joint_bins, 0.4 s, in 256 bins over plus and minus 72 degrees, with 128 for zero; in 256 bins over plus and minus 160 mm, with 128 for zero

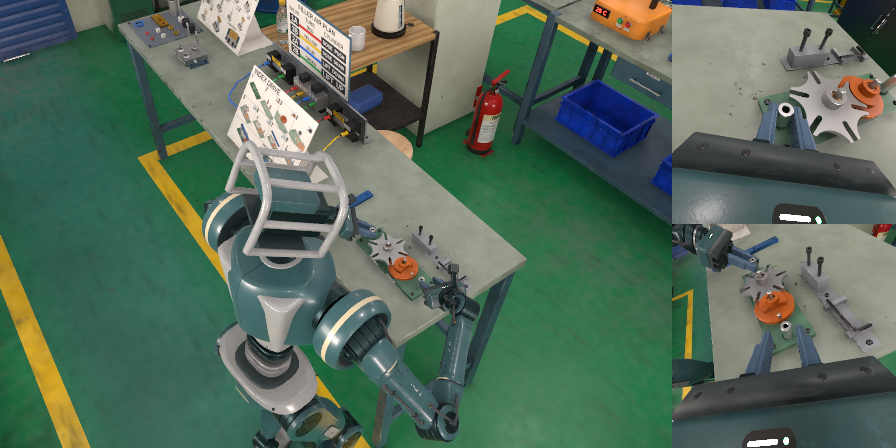R joints 15 41 -24 110 -100 58 -43, 456 -123 91, 32 78 -54, 92 -38 0, 32. L joints 15 47 -39 109 -138 31 5, 503 160 42, 68 -52 -53, -60 -80 0, 19. Torso joints 449. Base. Camera -449 -679 1467, 46 49 -74, 74 -67 1

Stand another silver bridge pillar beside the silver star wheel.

128 128 128 128 128 128 128 74 128 128 128 128 128 128 128 80 128 128 128 128
